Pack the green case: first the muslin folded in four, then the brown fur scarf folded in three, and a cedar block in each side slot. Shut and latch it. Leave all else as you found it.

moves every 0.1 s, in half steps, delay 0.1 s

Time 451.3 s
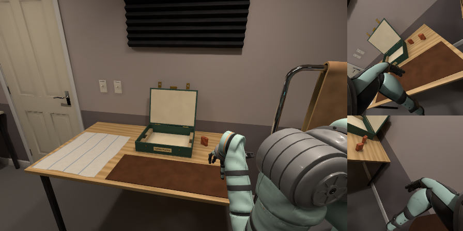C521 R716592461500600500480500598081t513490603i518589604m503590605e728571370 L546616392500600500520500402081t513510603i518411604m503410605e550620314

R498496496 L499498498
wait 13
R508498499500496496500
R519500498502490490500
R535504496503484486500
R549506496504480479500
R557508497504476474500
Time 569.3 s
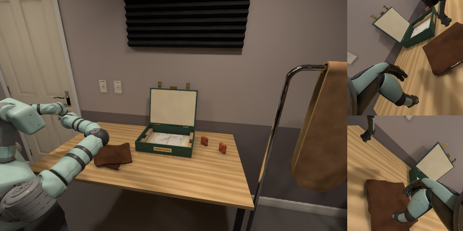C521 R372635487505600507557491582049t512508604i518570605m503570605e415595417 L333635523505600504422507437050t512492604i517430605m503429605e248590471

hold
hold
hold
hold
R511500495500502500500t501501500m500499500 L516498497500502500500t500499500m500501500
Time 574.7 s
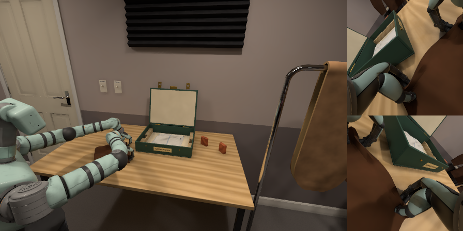C521 R425673485489599495589512544016t513520605i518549605m503548606e437617407 L412673527488599498402488483018t512484605i517453606m503454606e332628487

Ri500495500m500494500 Li500507498m500506499
Ri500494500m500494500 Li500506498m500505499
Ri500494499m500493499 Lt501486497i500504498m500503498
Rt499504500i500497499m501497499 Lt502478495i499508497m501504497
Rt500513498i499494498m501495497 Lt502473492i499511495m501506496
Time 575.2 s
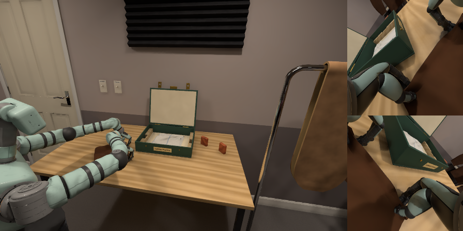C521 R425673485489599495589512544011t514519605i518542606m503542607e437617407 L412673527488599498402488483010t512483605i518460604m503460605e332628487

Rt501521495i498489496m501493496 Lt502477493
Rt501526492i498486494m501491495 Li499512494
Rm501491495 Lt503478493m500507497
Rm500491495
Ri499487494
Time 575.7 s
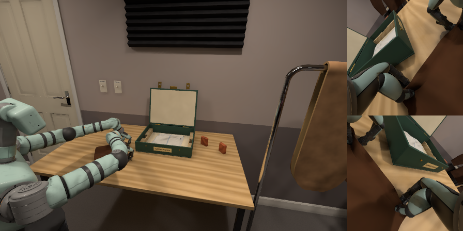C521 R425673485489599495589512544005t514522605i517539605m506540606e437617407 L412673527488599498402488483004t513477604i518461604m505461605e332628487

Rt501524492 Lt502477493
Lt502476493i497512494m498508496
R501498497m498491496 L497498497
R498492496501500497500 L494492496t502476492i497513493
R493482494m499491495 L491482495501500497500i497514493
R488466492502500495500t501525492i499486493 L488468492501500493500
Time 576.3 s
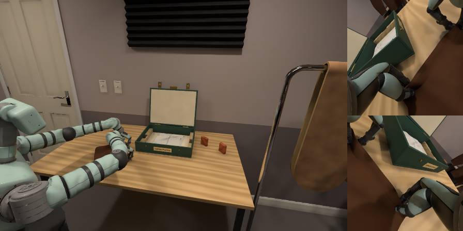C521 R425673485490599495589512544004t514522605i517539604m504539606e437617407 L411672527488599498402488483004t513477605i518460605m507460606e331628488

R483454492505500491500 L483454490502500490500e468488516
R483448490505500491500 L480446489502500490500
R487444484505498491500 L482442484502498488500
R494440476506496489500 L484440472501496487500
R501436471507494486500 L483436461503494486500
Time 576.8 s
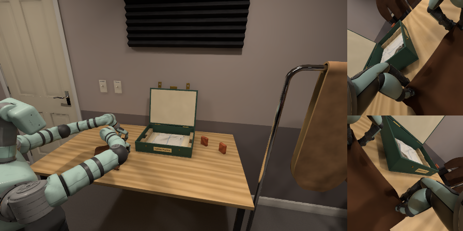C521 R422661483497600499589503545003t514523605i517540605m502539606e438609406 L408661525497600500402497481004t513477605i518461605m507460606e320625492

R505430465507490486500 L482432453504490485500
R507428462507490486500 L484428448504490483500
R507428462509490485500 L485426445504490483500
R507428462508490483500 L485426445504490483500
R509428461508490483500 L486426447501490482500
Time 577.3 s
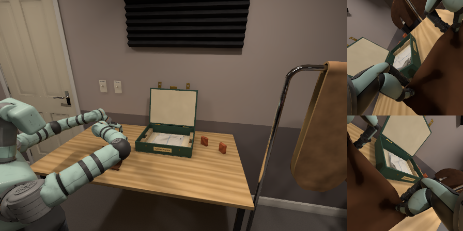C521 R423643474510599508585487552003t514524605i517540605m502539606e444597398 L404643513512599505404513473003t513476605i518460605m507460606e306620495

R507426462507490486500 L485426450503490481500
R505422465509490485500 L484422453505490482500
R502418469510490487500e513472466 L485418456506490484500
R501412471510490487500e511474469 L486412463506490484500
R500410474511490486500 L486410467506490484500
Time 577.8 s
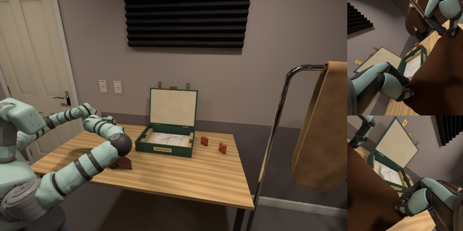C521 R425622465523596519576471558003t515524605i517541605m502539606e448586388 L400622500527595512411530465003t512476604i518460605m507460606e298612496

R498410475511490486500 L485408465506490484500
R497410473511490486500 L485410465509490485500
R498410475511490486500 L486410467509490485500
R500412474511490486500 L486410467508490483500
R500410474513490485500 L486408467508490483500
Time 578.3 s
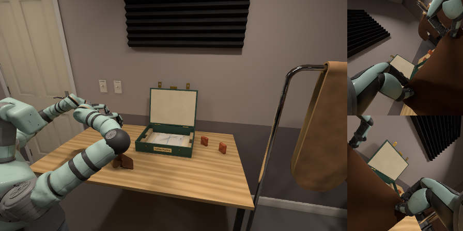C521 R426597459532589532565455561003t515525605i517541605m502539606e449576378 L397597492539589522421545459003t512475604i518460605m507459607e297600495

R498408475513490485500i498484492 L486410467508490483500
R498410475511490486500 L486410467508490483500
R497410477512490488500 L485410470509490485500
R498412481513490490500 L489412474509490485500
R499414483512490488500 L491412480509492485500
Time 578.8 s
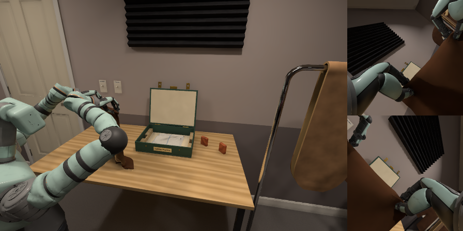C521 R425572453539580545553441561002t516525605i518541605m502539606e449571370 L393572484550580533433560456003t511475604i518460605m507459607e299588491

R498414486512492488500 L493412483510492487500
R499414487515492489500 L493414483510492487500
R497414488516492491500 L493414483511492486500
R497414488514492492500 L494414485511492486500
R497414488513492490500 L492414486510492487500
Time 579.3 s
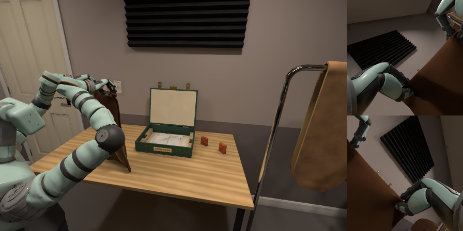C521 R426549451541570558542429557002t516526605i518541605m502539606e448567367 L392549480556570544444571457003t511475604i518460605m507459607e304576486

R498416490515492489500t499522492 L492414486510492487500
R500418489513492490500 L494418485510492487500
R500428489511492491500 L494428487510492487500
R499448492510494493500 L495448489507494491500
R498468494 L495468493506498493500
